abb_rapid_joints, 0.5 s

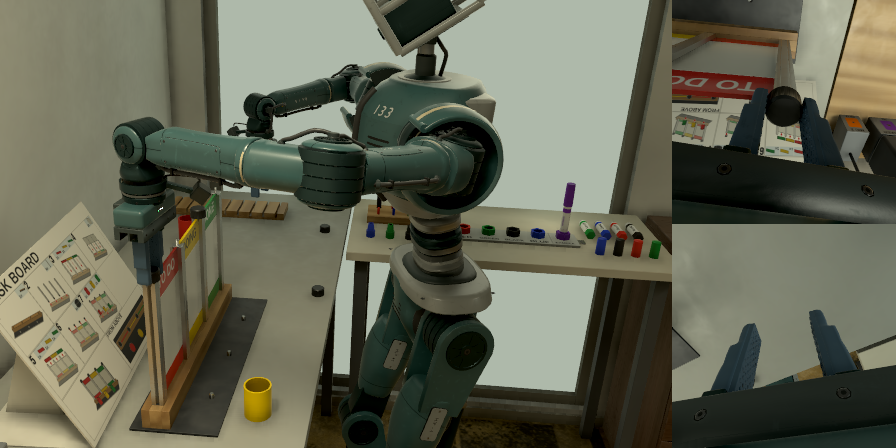R joints 114 97 -122 126 -97 85 61, 303 -405 187, 0 0 -100, -51 -86 0, 44. L joints 103 42 -101 83 -80 89 -164, 532 247 283, 0 0 -100, 40 92 0, 29. Torso joints 485. Base. Camera 449 1257 763, -19 -91 -37, -98 19 3
T_ROB_R: MoveAbsJ [113.6,97.0,-121.5,126.5,-97.4,85.2,61.5], vmax, fine, tool0;
T_ROB_R: g_MoveTo 44.4;
T_ROB_L: MoveAbsJ [103.1,42.3,-100.9,82.7,-80.1,89.2,-164.1], vmax, fine, tool0;
T_ROB_L: g_MoveTo 29.3;
Set_torso [485.2];
Set_base [0.0,0.0,0.0];

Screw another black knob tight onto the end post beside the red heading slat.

T_ROB_R: MoveAbsJ [113.6,97.0,-121.5,126.5,-97.3,85.2,61.5], vmax, fine, tool0;
T_ROB_L: MoveAbsJ [105.2,41.7,-104.1,82.5,-78.5,88.0,-107.9], vmax, fine, tool0;
T_ROB_L: g_MoveTo 44.5;
Set_base [0.0,-0.1,0.0];
